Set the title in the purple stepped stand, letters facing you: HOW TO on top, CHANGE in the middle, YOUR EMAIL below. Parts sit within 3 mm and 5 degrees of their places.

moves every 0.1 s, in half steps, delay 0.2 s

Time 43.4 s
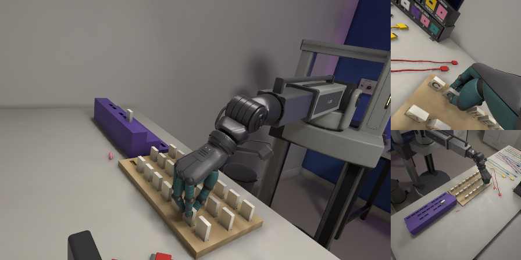C519 R513582361498600497420497439008t515536623i523558622m506559624r491532578l481532570e551531400

Rt502515493i499494498m500493496r500499496l502499497
Rt502519492i498491497m500490495l502499496
Rt502517492r500499496
Rt502517493r500499496l502500496
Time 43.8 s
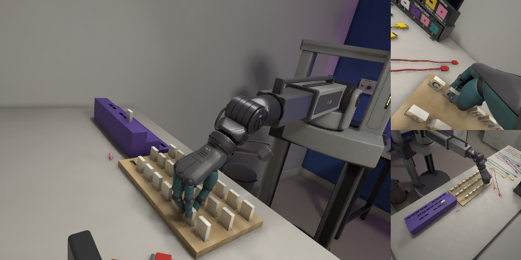C519 R513582361498600497420497439006t516538622i524558622m506558623r491531576l482531568e551531400

Rr500499496l501500496
R500496500r500499496l501499496
R500480500r500499496l501499496
R498458502r500499496l501500496
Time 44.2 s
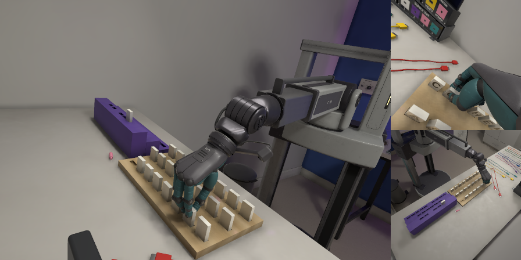C519 R513582361498600497420497439005t516537622i524558622m507557623r492530572l483531563e551531400

R495430505r500499496
R490408515r500499496
R472414545498500500500r500500496l500501498
R454428575496500501500
